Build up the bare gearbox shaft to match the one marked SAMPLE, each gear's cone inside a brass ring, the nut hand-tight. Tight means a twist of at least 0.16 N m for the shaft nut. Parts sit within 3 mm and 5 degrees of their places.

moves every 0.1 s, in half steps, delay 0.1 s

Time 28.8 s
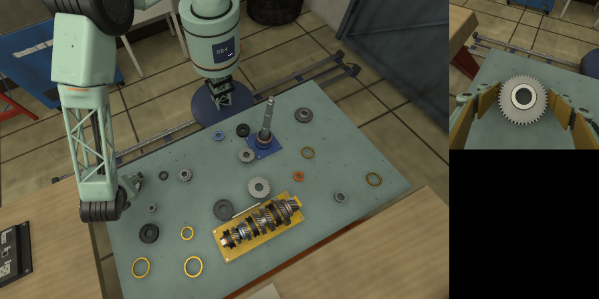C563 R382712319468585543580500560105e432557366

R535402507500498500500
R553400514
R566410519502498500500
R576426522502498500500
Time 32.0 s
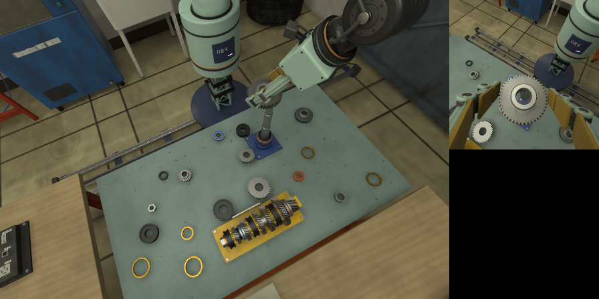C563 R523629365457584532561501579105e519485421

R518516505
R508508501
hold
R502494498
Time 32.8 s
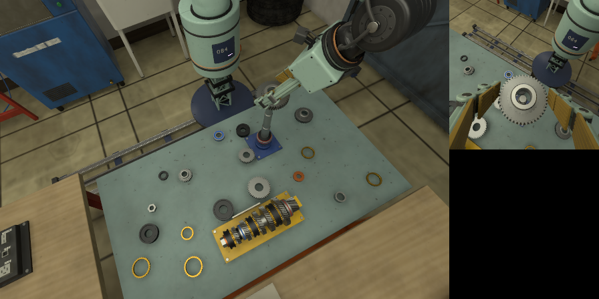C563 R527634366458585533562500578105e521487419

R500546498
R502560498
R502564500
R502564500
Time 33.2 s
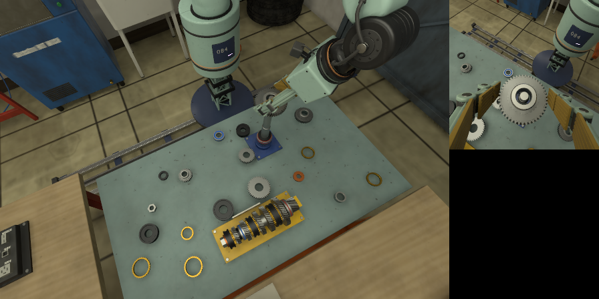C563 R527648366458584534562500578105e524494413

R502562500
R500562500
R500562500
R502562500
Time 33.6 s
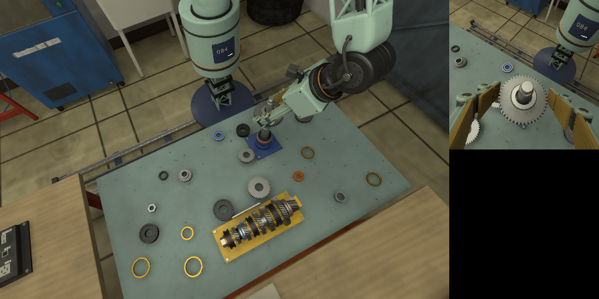C563 R527661366458584533562500578105e528502406

R502554500
R500546500
R502534500
R502526500
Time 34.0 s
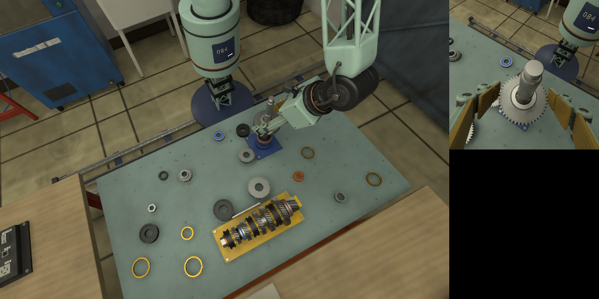C563 R527675366458584533562500578105e530509401

R502522500
R500528498
R500542500
R502550500
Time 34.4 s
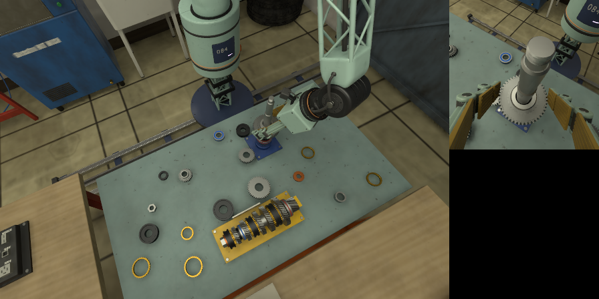C563 R527681366458585533562500578105e532514397

R502544498
R502534498
R500522500
R500516500
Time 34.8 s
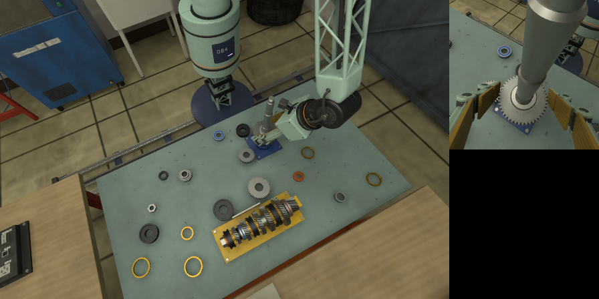C563 R527692366458584534562500578105e534520393

hold
R502496498
hold
hold
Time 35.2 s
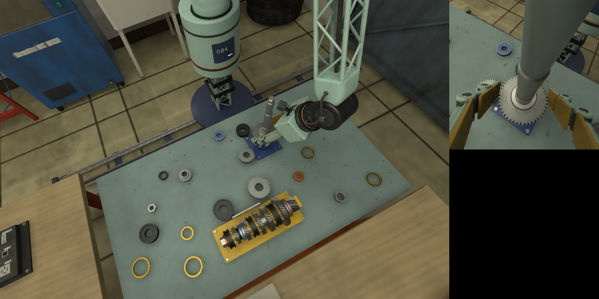C563 R527693366458584533562500578105e534521393

R500502500500498498523
hold
R500502500500500500500
hold
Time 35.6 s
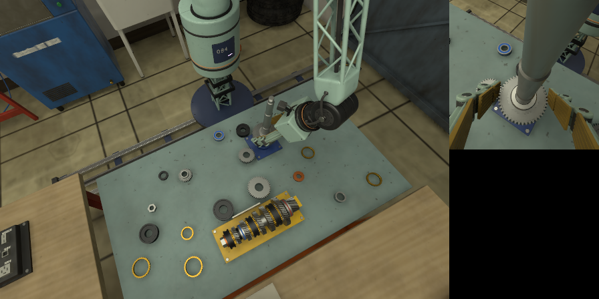C563 R527694366458585533561500579121e535521393

hold
hold
R502498498
R513488489
R526474474
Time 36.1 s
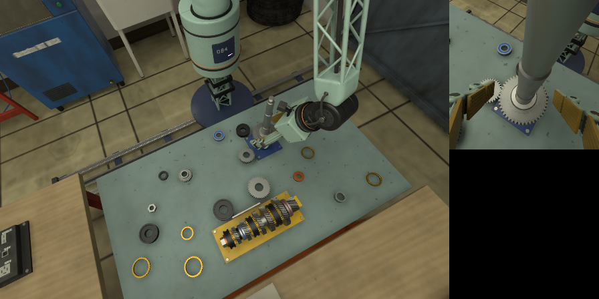C563 R528693365458585533562500579128e535521393

R530462448500496500500
R526456424500494500460
R509462407500492500460
R492470400500490500460
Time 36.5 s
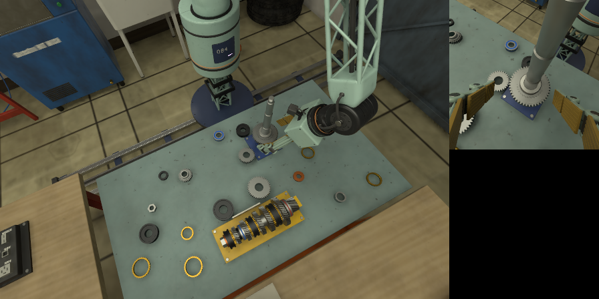C563 R533684350457585531558500581128e535522392

R478478397500488502500
R470484398498486502468
R466488398496486502500
R462492399496486502500
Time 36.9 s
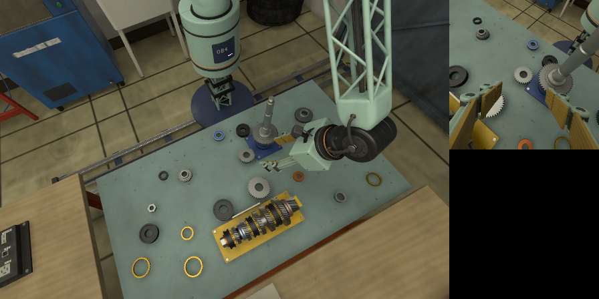C563 R528679328455585528551498586088e530530385

R460496399496484502500
R454498401496484502500
R450498404496484502500
R446502404496484502500
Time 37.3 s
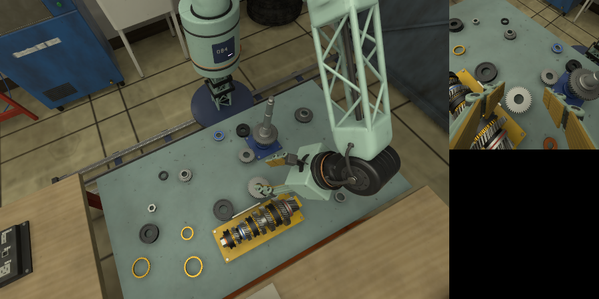C563 R520678308453585525544498590087e525539377

R441504408496482502500
R433506411496482502500
R427508417496482500500
R424512422496480500500
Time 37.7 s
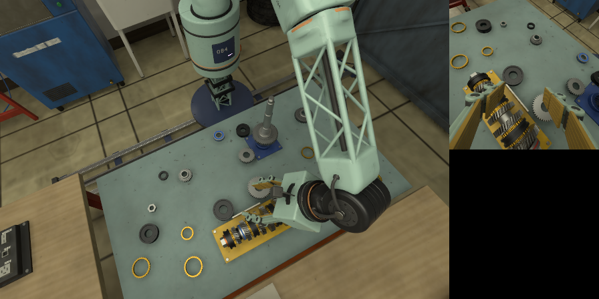C563 R508678289451585520533498594087e517549369

R420514426494480502500
R416518428494480502500
R414520430496482502500
R415524432496482502500
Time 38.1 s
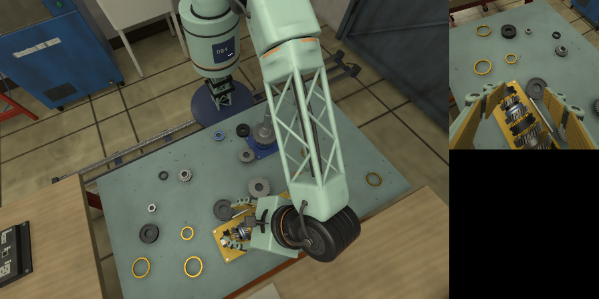C563 R490681273449585513521498598087e508558364

R417530434494482502500
R417532436494480502500
R419538434496480502500
R421542436496482502500
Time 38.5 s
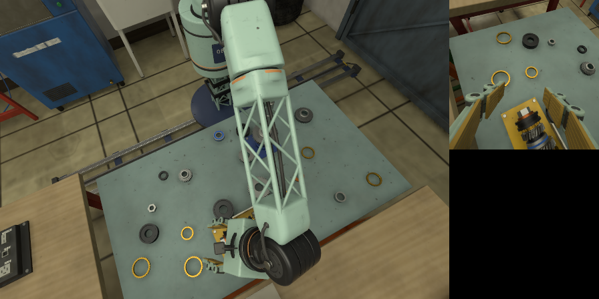C563 R471688256448585506507498600087e498569358

R427548439494484502500
R436550449494486502500
R455548465496488502500
R474538480
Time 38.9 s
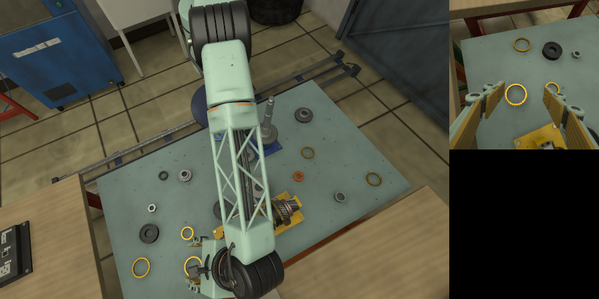C563 R459697246448585501499498600087e490583354

R489522491
hold
R500500500496498500500
hold
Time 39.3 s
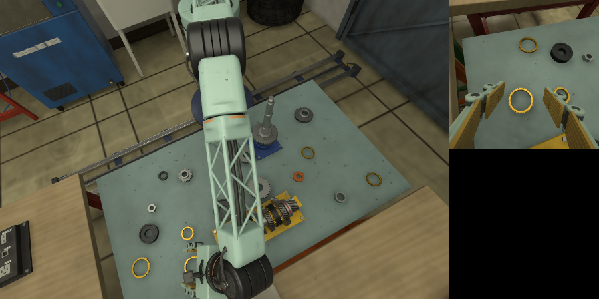C563 R457701245447585499497500600087e490583354

hold
R498522498
R498542498
R498552496
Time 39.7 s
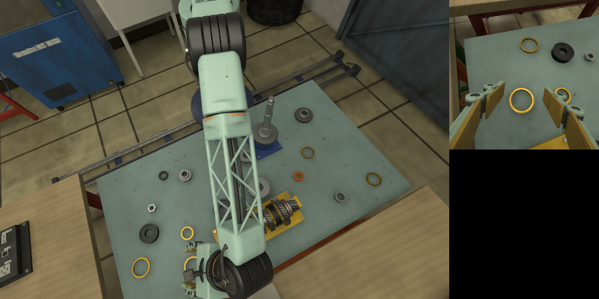C563 R456705244447585498497500600087e490586354

R500544498
R500532500
R500524500
hold
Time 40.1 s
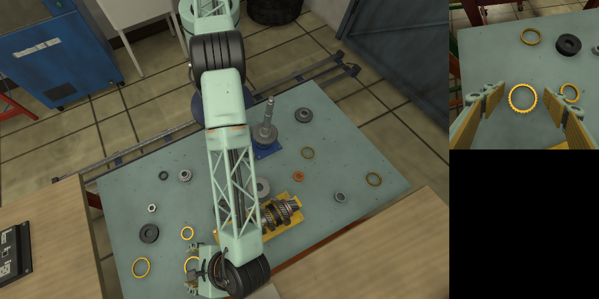C563 R456713244447585499497500600087e490593353

hold
R500500500
R500502500500500500468
R500500500
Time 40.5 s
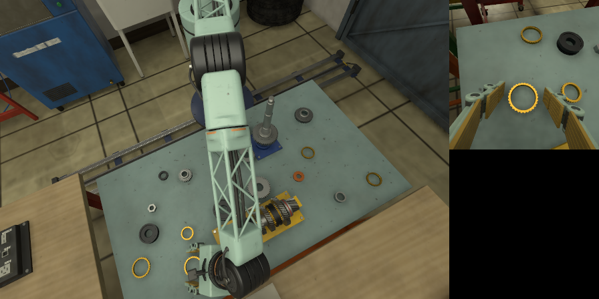C563 R456713244447585498497500600087e490593353

hold
hold
hold
hold
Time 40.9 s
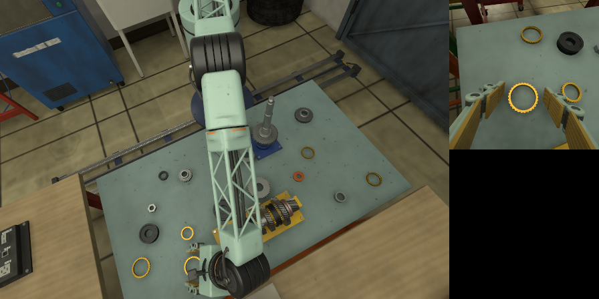C563 R456713244447585498497500600083e490593353

hold
hold
hold
hold
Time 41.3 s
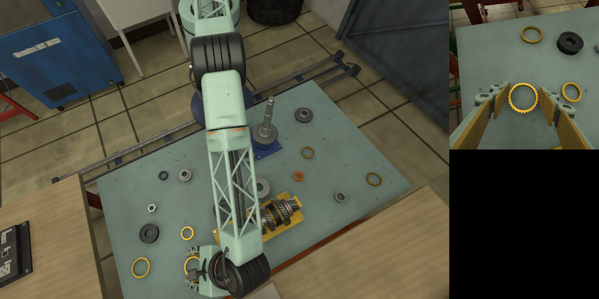C563 R456713244447585498497500600065e490593353

R500480502
R502456506
R511426515500502498500
R518416531502506498500
